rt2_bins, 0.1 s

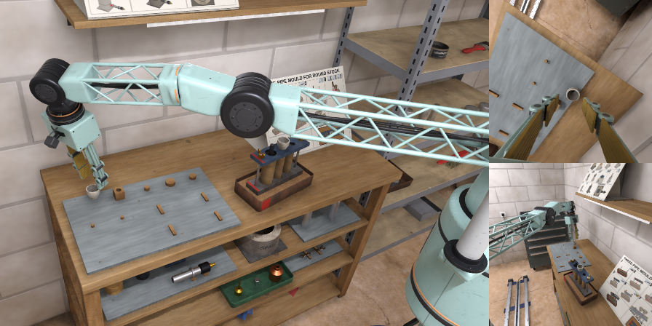R 771 801 103, 8 -20 -98, 91 41 -1, 62. Camera -273 1015 947, 65 -47 -59, -51 -85 11

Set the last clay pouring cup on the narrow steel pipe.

0 128 128 128 128 128 128 165
